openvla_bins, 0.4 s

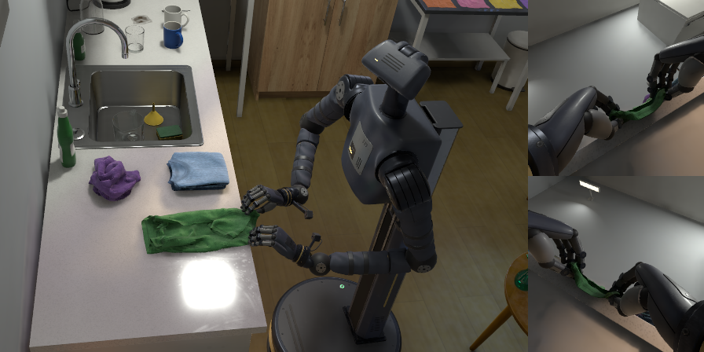R -50 118 2000, -81 54 -23, -17 -59 -79, 1, tips 16 40 123, 21 56 125, 4 57 125, -13 51 122, -28 53 109. L -32 189 1924, -95 3 32, 23 77 59, 0, tips 16 -42 122, 21 -58 125, 4 -56 125, -13 -53 122, -27 -55 109. Base. Camera 1434, 11 -74 -66

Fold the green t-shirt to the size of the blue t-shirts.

124 117 117 131 134 119 0 128 128 128 128 127 127 128 127 128 128 127 128 128 127 128 124 117 116 130 134 122 0 128 128 128 128 128 128 128 129 128 128 129 128 128 129 128 128 128 128
